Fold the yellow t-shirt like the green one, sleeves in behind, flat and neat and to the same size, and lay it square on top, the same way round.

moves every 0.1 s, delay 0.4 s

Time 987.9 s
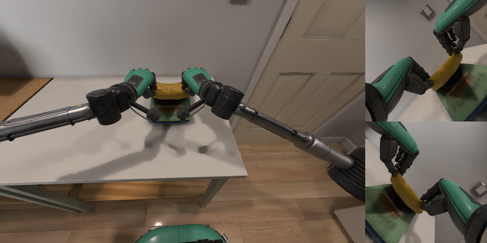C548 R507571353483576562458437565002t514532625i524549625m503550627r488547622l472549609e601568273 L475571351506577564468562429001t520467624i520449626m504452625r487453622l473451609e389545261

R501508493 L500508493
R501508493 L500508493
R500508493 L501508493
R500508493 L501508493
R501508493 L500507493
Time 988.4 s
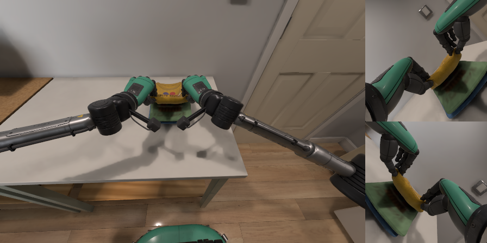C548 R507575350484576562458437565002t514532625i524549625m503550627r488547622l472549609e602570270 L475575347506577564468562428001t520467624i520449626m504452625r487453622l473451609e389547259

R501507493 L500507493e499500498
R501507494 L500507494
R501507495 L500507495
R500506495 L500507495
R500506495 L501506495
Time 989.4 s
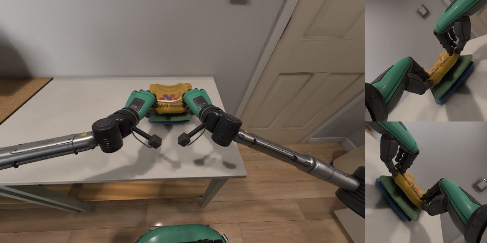C548 R508584343484576562458437565002t514532625i524549625m503550627r488547622l472549609e604574264 L476583341506577564468562429001t520467624i520449626m504452625r487453622l473451609e388550256

R501503498 L500503497
hold
hold
L500500500
hold
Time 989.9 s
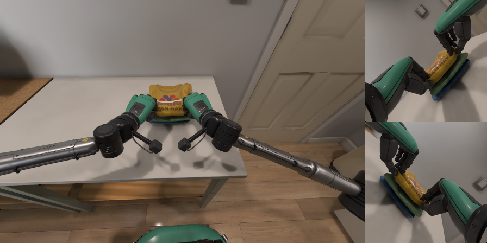C548 R508586342484576562458437565002t514532625i524549625m503550627r488547622l472549609e605575263 L476586339506577564468562429001t520467624i520449626m504452625r487453622l473451609e388551255

hold
R500501499 L500501499
R500502498500500499500 L500502499
R500503498 L500504498
R500504498499500500500 L500504498
R500504498 L500504498
R501504498 L500504498
hold
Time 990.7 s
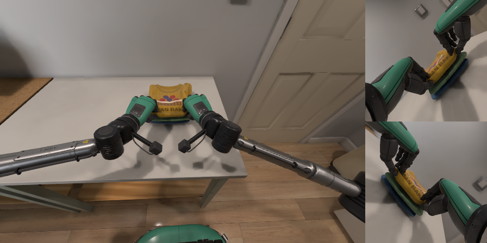C548 R508587341484576562457438565002t514532625i524549625m503550627r488547622l472549609e605575262 L476587339506577564468562429001t520467624i520449626m504452625r487453622l473451609e388552255

R500503500
hold
hold
hold
R501502500i496487494 L499500500
R502502500t503518494i497493497m501497496r499505500l499504500 L499500499499499500500t497484495i501509497m500500499r500495500l499495501
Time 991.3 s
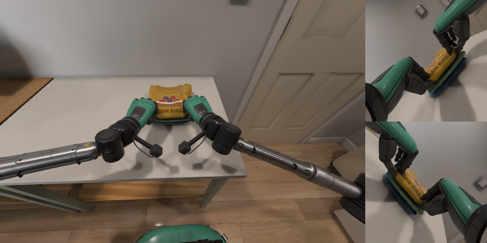C548 R508588341484577562457438566002t514532625i524549625m503550627r488547622l472549609e605575262 L476588338506577564468562429001t520467624i520449626m504453625r487453622l473451609e388553255

R502501499t502505498i498507500m501508498r500509500l499511501 L499499498t496496498i501495500m500489500r500488500l498487501
R501500497t501495500i498514501m501514499r499521502l500521501 L499499496t495505500i501487500m500480502r500482500l499485500
R501499495t501493500i499515500m501514499r500515501l501515500e503497500 L500498494t495506500i500486500m500484501l500485500
R500498493t500491500i498513498m500511499r500510499 L500498493t496508500i500486498m500491499l501492499
R500498491t500492500i499506499m500504500l501502499 L500498492t499503501i500492498m500498499r500496500l501495499
R500497491t500497500i500501499 L500498492t500501500i500499499
R500497492t500501500 L501497492
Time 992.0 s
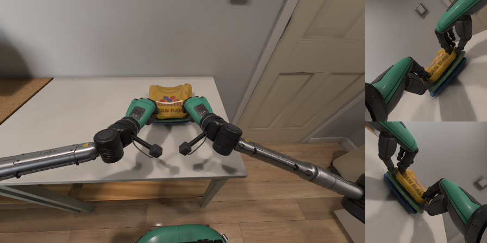C548 R508588340484577562457438566011t515533624i522559626m504560626r487562623l471564611e606575261 L476588337506577563469562428014t517468624i521441627m504438626r487439622l471438610e387552254

R500498492499500500500i500498500 L501498492499500500500
R501498492 L501498492
R501498493498500499500 L500498493498500500500e498495499
R501498494 L500498494e498494500
R500499495499500500500 L500498495499500500500
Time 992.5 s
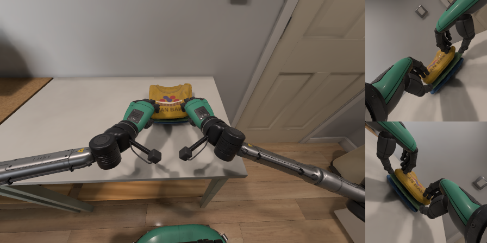C548 R508587335484577562457438566026t515526624i521567625m504567625r487567621l472569609e607574260 L476587333506577563468562428025t515473624i521433625m504433626r487433622l472431609e386552252

R500500496 L500500496499500500500
R500499497499500500500 L500499497499500500500
hold
hold
hold
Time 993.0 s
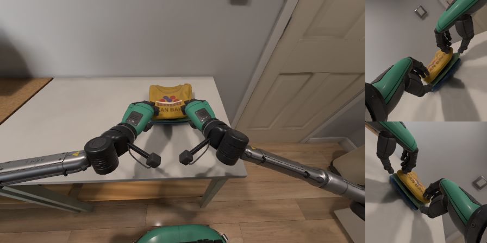C548 R509586332484579560457440567024t515527624i521566625m504567625r487567621l472569609e608574260 L476586330506579561468560426025t515473624i521433625m504433626r487433622l472431609e386551252

R502494498498501500500 L499495498498500500500
R503488496497501500500 L497489496497500500500
R505485495496501500500 L496485496496499500500
R507483496494501499500 L494484497494499499500
R509481501493501500500 L491482501493500499500
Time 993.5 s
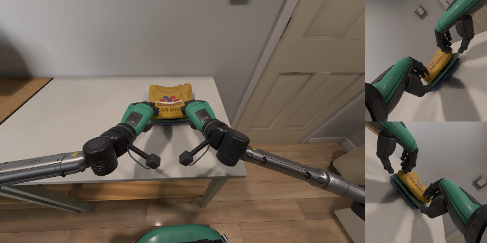C548 R509585331485580558457441569024t515527624i521566625m504567625r487567621l472569609e608573260 L476585328506580560469558425025t515473624i521433625m504433626r487433622l472431609e385550252

R511481506492501500500 L489481506492500499500
R515480511490500501500e509478509 L486480511490501498500
R517479516489499501500e510475509 L483479516489502498500
R518479521489499501500 L481479520489503498500
R517480524489498501500 L482481523490503498500
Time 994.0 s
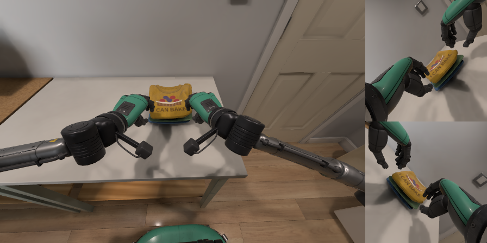C548 R513577331486586550459449576024t515527624i521566625m504567625r487567621l472569609e610568263 L472577328507586551470550419025t515473624i521433625m504433626r487433622l472431609e383543249

R515483525490498499500 L484483524491503499500
R512485525492498498500 L487485524492503501500
R510487525494499498500 L489487524493502502500
R509489525495499498500 L490489524494502502500e508491515
R506491525495499498500 L492491524496502502500e508491515
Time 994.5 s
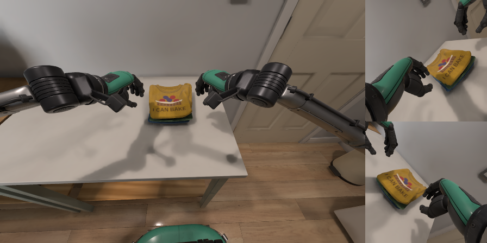C548 R522566341485594531457465583024t515527624i521566625m504567625r487567621l472569609e612557269 L463566338512594533467535412025t515473624i521433625m504433626r487433622l472431609e381535249

R505492524496499497500 L493492524497502502500
R504494523497499498500 L494495522496501502500
R504494522498499499500 L495494520497501501500
R503497518499499499500 L497496517498501501500
R501498514499499499500 L498497513
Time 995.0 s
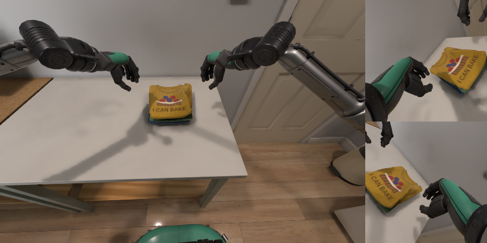C548 R526561354488597521454476585024t515527624i521566625m504567625r487567621l472569609e606553277 L458561351510597523462525411025t515473624i521433625m504433626r487433622l472431609e386531257

R500499508 L498499507
L499500502500500500500
L500500500
hold
hold
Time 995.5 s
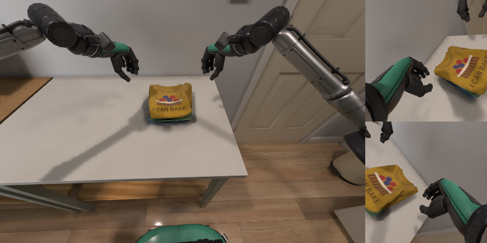C548 R528559363489598517452480585024t515527624i521566625m504567625r487567621l472569609e601552281 L456559358508598519461521410025t515473624i521433625m504433626r487433622l472431609e389530262

hold
R502501502501499500500t500504501i500497501m500495500r500496500l500495500 L498501501501502500500t500495500i500504500m500506499r500506500l500505500
R504503504502497501500 L496502503502503499500
R505504505503495502500t500505500i500495500m500494500r500496500l500494500 L494504505503504498500i500504500m500505500r500506500l500505500
R505505505504493502500t500507500i500493500m500494500r500496500l500494500 L493506506504506498500t500496500i500504500m500504500r500506500l500505500
R506507506504492502500i500494500m500495500r500496500 L493507507504507498500i500504500m500504500l500504500
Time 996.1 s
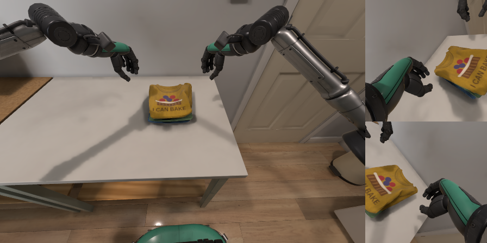C548 R528559363489598518452479585024t515527624i521566625m504567625r487567621l472569609e602552281 L456559359509598519460521411025t515473624i521433625m504434626r487433622l472431609e389530262

R507508507504492503500t500505499i500497499m500499499r500494500 L493508507504507498500t500497500i500504500m500504500l500504500
R507510508504492504500t501511497i500494498m500496499 L492509507505508497500t500496500i500504500
R506511509505491505500t500501500i500499500m500499500 L492511508506509496500t500497499i500501500m500501500
R506513509505489505500 L493512508506509496500t501491497i500504498m500502499
R505513509505489505500 L494513508505509496500t500499500i500501500m500501500
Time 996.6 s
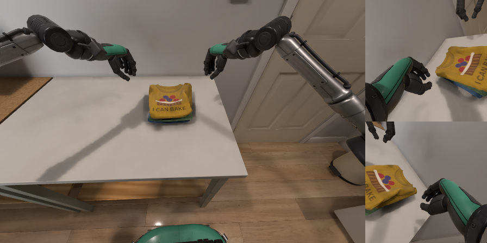C548 R530562366484596522443473578007t515536625i521558626m504557626r487560621l472560610e604554278 L453562362514596524452527416010t515466624i521440625m504442625r487443622l472439609e388533261

R504513508505490505500e498507497 L495514508505510495500t500494498i500503499m500502499
R503515508505490505500t500499500e496508498 L496514508506510495500t501490497i499506499m500503499
R502515508505489506500 L498515508506510495500t500503502i500500501m500499501
R502517508505489506500 L499516507506509495500t500502501i500499500m500499500
R501517507505490506500 L499517507505509494500t500506502i500498501m500497501
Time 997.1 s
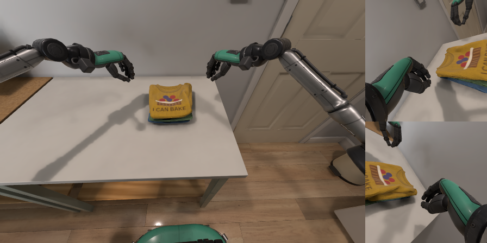C548 R533569371472592527433461563003t515538625i521556626m504556625r487557621l472559609e605559276 L450569367524592530441538429001t516460623i521444625m504445625r487443622l472441609e388540260

R501516506504491506500 L499517506505509494500
R500516506503492506500 L500516505505508495500
R500515505503492505500 L500515505504507496500
R500515504503493505500 L500514504503507496500
R500513504502494504500 L501513504502506496500
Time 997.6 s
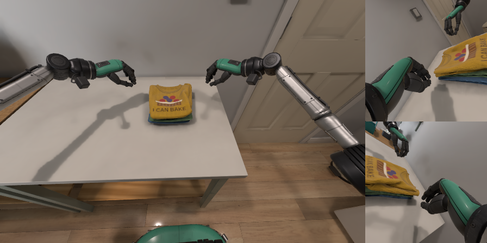C548 R533577375457586528427449546004t515537625i521556626m504556625r487557621l472559609e599566276 L449577371539586533435551444002t515461624i521444625m504444625r487443622l472441609e393552263

R499511504502495503500 L502511503502505497500
R499508503502496503500 L502509502502504497500
R500505501501497502500
L500501500
hold
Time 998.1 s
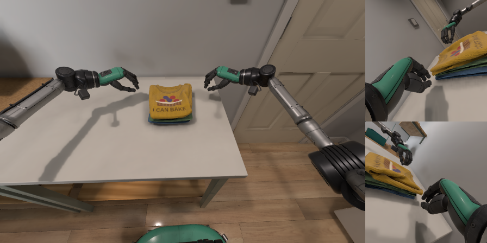C548 R533585378446580525427440534004t515537625i521556626m504556625r487557621l472559609e591569280 L450585373550580532433560456004t515462624i521443626m504443625r487443622l472441609e401559267

hold
hold
hold
R497500501 L502500501
R494501502 L505501502
R491503503500499500500 L507503503500501500500
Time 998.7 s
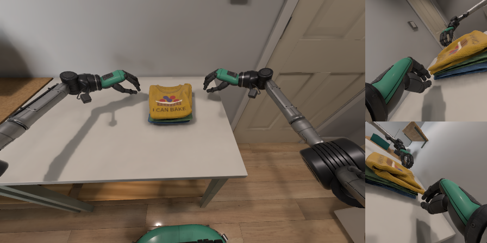C548 R533587379443579524427438530004t515537625i521556626m504556625r487557621l472559609e589569281 L450587374552579532433562459004t515462624i521443626m504443625r487443622l472441609e402560268

R490503504 L508504503e505498506
R489504504499499500500 L509504504
R489504504500498500500 L510504504500501500500
R489504505 L510504504
R490503504500499500500 L508503504
R491503503 L507503503
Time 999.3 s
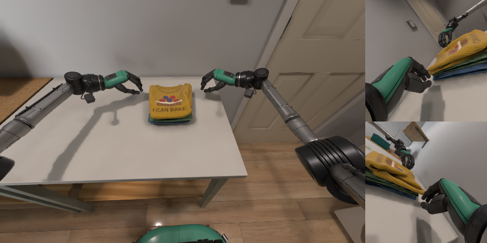C548 R529588380443579523427438530004t515537625i521556626m504556625r487557621l472559609e585569283 L453589375553579532432561459004t515462624i521443626m504443625r487443622l472441609e405559270

R493502503500499500500 L506502502
R496501502 L504501501
hold
hold
hold
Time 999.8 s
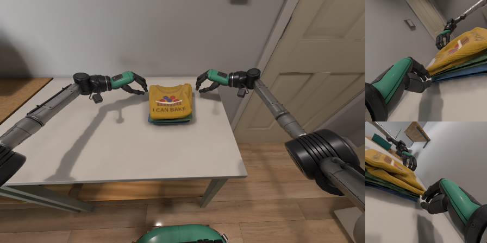C548 R523591382442579522426438528004t515537625i521556626m504556625r487557621l472559609e580567286 L458591377553579531432562460004t515462624i521443626m504443625r487443622l472441609e408560273

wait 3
R498500499 L501500500
R497500500 L503500500
R496500500
R496499500 L503500499
R495499499 L504500499
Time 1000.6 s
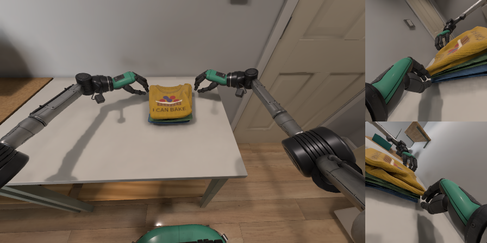C548 R523591383442579522426438528004t515537625i521556626m504556625r487557621l472559609e579567287 L458591377553579531432562460004t515462624i521443626m504443625r487443622l472441609e409560273

R495500499 L504499500
R495500500 L504499500500501500500
R496500500 L503500500
R495500500 L504500500
R495500500 L504500500
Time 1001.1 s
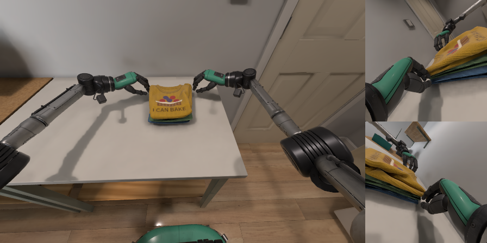C548 R521591383442579522426438528004t515537625i521556626m504556625r487557621l472559609e578567287 L460591377553579531432562460004t515462624i521443626m504443625r487443622l472441609e409561273

R495500500 L504499500
R495500500 L504500500
R495500500 L504500500501500500500
R496499500 L503500499
R497499499 L502499499
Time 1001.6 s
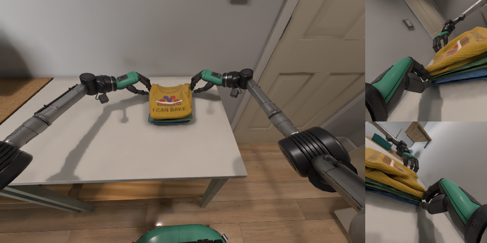C548 R518591383442579522426438528004t515537625i521556626m504556625r487557621l472559609e577567287 L462591378553579531432561460004t515462624i521443626m504443625r487443622l472441609e410561274

R498499499 L501500500
L501500500
hold
hold
R506499498500501499500 L494499498499499501500
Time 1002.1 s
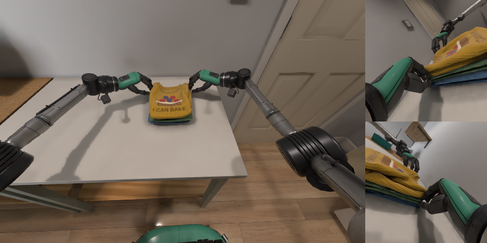C548 R516591383442579522426438528004t515537625i521556626m504556625r487557621l472559609e576568287 L463591378553579531432562461004t515462624i521443626m504443625r487443622l472441609e410561274

R512498497500502499500 L488498497499498501500
R516497496499503499500e519502492 L484496495499498501500
R517495495499504498500e521502491 L483496494499497502500
R516494493499505498500e521503488 L485495493498496502500
R514493492499507498500 L487493492498495502500
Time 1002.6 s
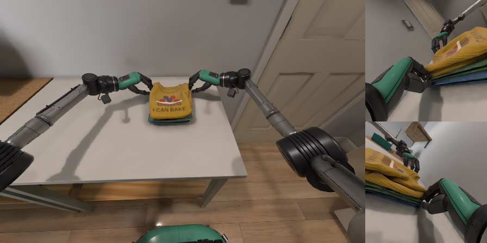C548 R516591383443579522426439528004t515537625i521556626m504556625r487557621l472559609e577568287 L463591377553579531432561460004t515462624i521443626m504443625r487443622l472441609e410561273

R512492490499509497500 L488490490498494503500
R510490488498510497500 L489488489498492504500e476486483
R508486487498512497500 L491485487497490504500
R507484486498515497500 L492484485496489504500
R506484484497516497500 L494483485497488504500
